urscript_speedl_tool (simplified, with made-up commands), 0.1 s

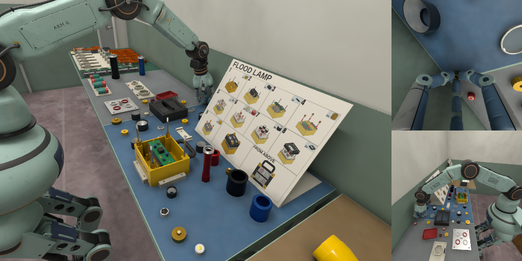R 74 438 963, 23 96 14, -86 13 50, 9, tips 0 -13 145, 10 6 145, -10 6 145. Base. Camera 459, 3 53 84, 100 -5 0

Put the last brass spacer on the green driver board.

speedl(in_tool([0.039, 0.023, -0.007, 0.00, 0.00, 0.00]), a=5)
rq_move(255)
set_thumb([0.000, 0.000, 0.000])
set_index([0.000, 0.000, 0.000])
set_middle([0.000, 0.000, 0.000])
set_base([0.000, 0.000, 0.00])
